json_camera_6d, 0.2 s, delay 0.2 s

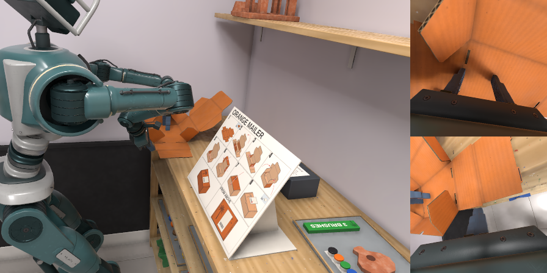R -220 47 1399, 29 56 77, 21 75 -63, 0. L -189 -54 1646, -7 93 37, 32 38 -87, 59. Base. Camera 1408, 8 -93 -37
{"right": {"position": [-0.220, 0.047, 1.399], "rotation": [0.933, -0.344, -0.101, 0.209, 0.750, -0.627], "gripper": 0.000}, "left": {"position": [-0.189, -0.054, 1.646], "rotation": [0.945, -0.055, 0.321, 0.318, 0.375, -0.871], "gripper": 0.059}, "base": [0.000, 0.000, 0.000]}

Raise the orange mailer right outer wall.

{"right": {"position": [-0.210, 0.081, 1.422], "rotation": [0.933, -0.345, -0.100, 0.210, 0.749, -0.628], "gripper": 0.000}, "left": {"position": [-0.194, -0.041, 1.653], "rotation": [0.943, -0.046, 0.330, 0.322, 0.377, -0.868], "gripper": 0.060}, "base": [0.000, 0.000, 0.000]}
